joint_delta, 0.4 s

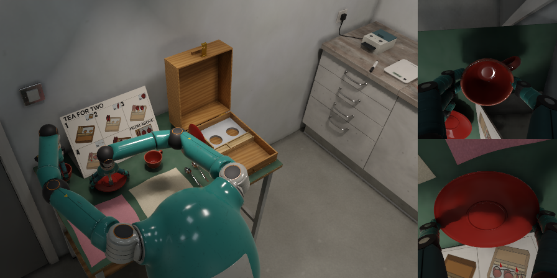R joints 112 21 -74 76 71 -90 3, 555 79 26, 25 -6 -97, 25 97 0, 126, tips 0 -82 141, 12 80 143, -12 80 143. L joints 110 46 -69 44 -92 93 16, 685 244 70, 1 0 -100, 99 -11 1, 73, tips 0 47 145, 12 -42 147, -12 -45 146. Torso joints 382. Base. Camera -595 464 1446, 55 -45 -70, -59 -80 5

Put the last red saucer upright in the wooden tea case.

R512535576509565475523500t500516507i500488505m500488505 L513593520638521541562485t500489500i500510499m500509499 B500500500
